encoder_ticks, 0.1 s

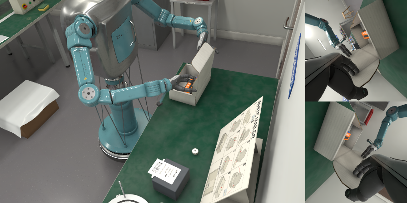R joints 39 46 -49 97 -74 19 45, 577 -140 961, 93 25 -28, -27 96 -1, 44, tips 15 18 124, 21 76 126, 4 77 125. L joints 31 29 -23 86 -82 48 36, 594 139 961, 89 -37 -28, 39 92 0, 47, tips 15 -16 125, 21 -76 125, 4 -80 125. Torso joints 338. Base. Camera 907 -1127 1880, -36 62 -69, 91 41 -10
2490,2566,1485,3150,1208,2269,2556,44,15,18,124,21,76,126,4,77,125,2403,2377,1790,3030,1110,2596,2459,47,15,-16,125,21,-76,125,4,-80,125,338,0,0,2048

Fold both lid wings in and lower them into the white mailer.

2501,2586,1431,3201,995,2178,2794,10,17,42,118,21,63,123,4,68,123,2371,2388,1779,3092,1045,2525,2538,36,15,-21,124,21,-68,124,4,-73,125,338,0,0,2048
